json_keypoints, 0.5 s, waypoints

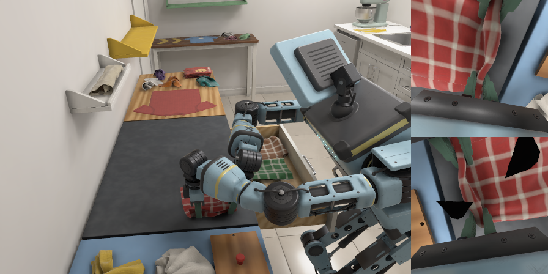R 523 46 816, 29 -4 -96, -2 -100 3, 16. L 639 52 816, -2 0 -100, 1 100 0, 15. Base. Camera 658 977 1600, -5 -88 -46, -100 8 -4
{"right": {"points": [489.1, 50.1, 931.2, 523.7, 63.5, 815.7, 523.1, 27.8, 816.9]}, "left": {"points": [642.2, 51.7, 935.7, 639.5, 69.2, 815.8, 639.1, 34.3, 815.8]}, "base": [0.0, 0.0, 0.000]}

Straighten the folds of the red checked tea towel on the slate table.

{"right": {"points": [489.5, 47.0, 926.4, 523.8, 55.7, 811.0, 523.4, 29.5, 811.8]}, "left": {"points": [643.6, 49.7, 930.2, 639.5, 63.1, 810.3, 639.2, 37.0, 810.3]}, "base": [-0.2, -0.2, 0.000]}
